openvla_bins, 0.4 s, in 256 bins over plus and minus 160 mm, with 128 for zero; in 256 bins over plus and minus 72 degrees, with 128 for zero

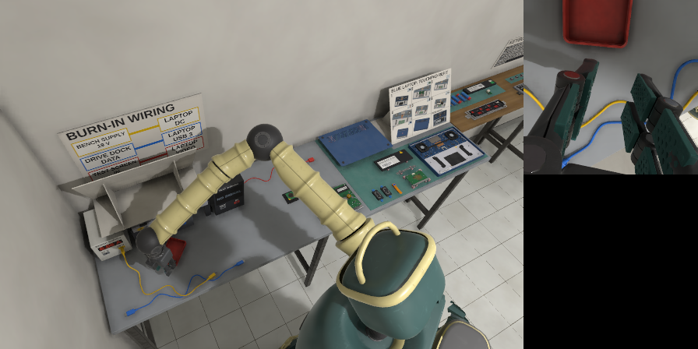R -362 342 1293, -2 57 82, 90 37 -23, 35. Base. Camera 1325, 3 -62 -79

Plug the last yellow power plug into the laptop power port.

202 143 129 126 156 163 86 128 128 128
